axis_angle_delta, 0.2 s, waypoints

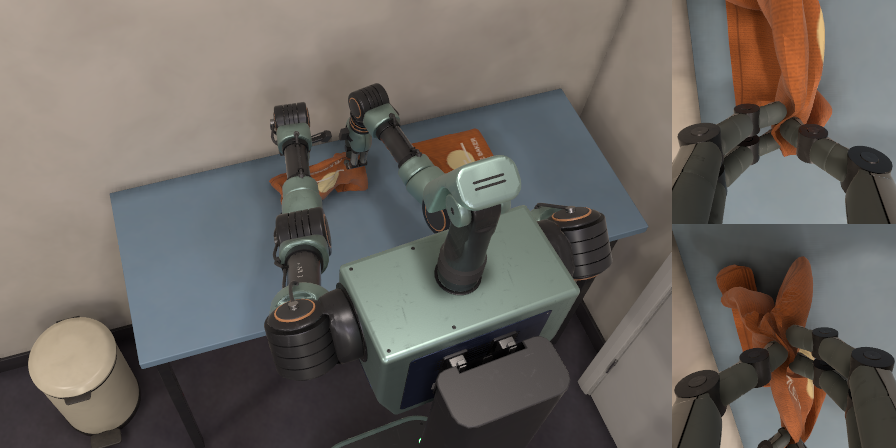R 675 -91 150, 18 9 -98, -98 7 -17, 0, tips 0 -6 142, 12 9 146, -12 10 145. L 684 35 150, 16 -11 -98, -98 8 -17, 0, tips 0 6 143, 12 -6 145, -12 -7 145. Base. Camera -391 372 1616, 51 -20 -84, -36 -93 1

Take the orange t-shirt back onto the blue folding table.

right position: -0.4 0.0 -0.3; rotation: 0.15 0.99 -0.01 0.9; thumb: 0.0 1.6 -0.9; index: 0.0 -1.5 -0.7; middle: 0.0 -1.5 -0.7
left position: -0.4 0.1 -0.5; rotation: 0.00 1.00 0.03 0.8; thumb: 0.0 -1.7 -0.9; index: 0.0 1.4 -0.7; middle: 0.0 1.4 -0.7
base: 0.0 0.0 0.0
